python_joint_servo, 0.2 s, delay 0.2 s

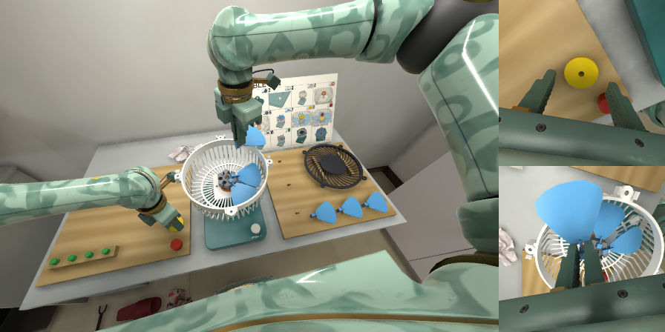R joints 113 22 -100 98 135 -101 -10, 458 -62 1065, 0 0 -100, -90 -44 0, 8. L joints 85 45 -109 119 92 -84 56, 373 183 843, 0 0 -100, -74 -67 0, 66. Torso joints 338. Base. Camera 139 -16 1367, 59 -14 -79, -22 -98 0
right.servo_j([1.973, 0.382, -1.749, 1.719, 2.364, -1.767, -0.180])
right.gripper.move(0.008)
left.servo_j([1.475, 0.782, -1.902, 2.074, 1.606, -1.463, 0.976])
left.gripper.move(0.066)
torso.move(0.338)
base.move(0.000, 0.000, 0.000)

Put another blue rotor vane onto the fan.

right.servo_j([1.779, 0.302, -1.668, 1.743, 2.201, -1.793, -0.585])
right.gripper.move(0.000)
left.servo_j([1.475, 0.782, -1.902, 2.076, 1.605, -1.463, 0.977])
